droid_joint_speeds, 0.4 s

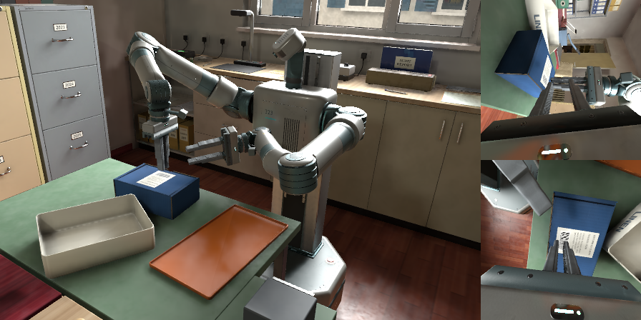R joints -45 137 50 117 117 -72 -37, 517 -254 856, 0 0 -100, 100 9 0, 12. L joints 87 4 -99 143 0 -98 13, 464 -174 897, 75 -64 -15, 21 2 98, 40. Torso joints 472. Base. Camera 1378 597 1401, -78 -49 -40, -54 84 3

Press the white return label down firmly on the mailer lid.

[0.32, -0.25, 0.03, 0.09, 0.16, -0.32, -0.10, 0.61, 0.00, 0.01, 0.00, 0.00, 0.00, 0.01, 0.00, 0.69, 0.000, 0.000, 0.000, 0.000]
